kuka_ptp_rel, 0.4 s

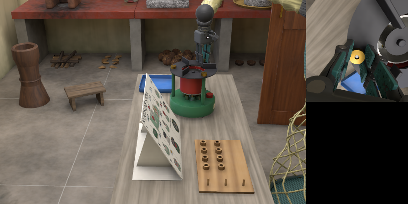R joints 102 67 73 125 90 82 130, 590 -307 239, 0 0 -100, 95 30 0, 24. Torso joints 729. Camera 1159 1412 943, -16 -87 -47, -98 19 -2

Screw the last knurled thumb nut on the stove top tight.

PTP_REL {A1 0.03, A2 0.04, A3 -0.01, A4 0.12, A5 0.06, A6 0.01, A7 0.04}
GRIP(36.0)
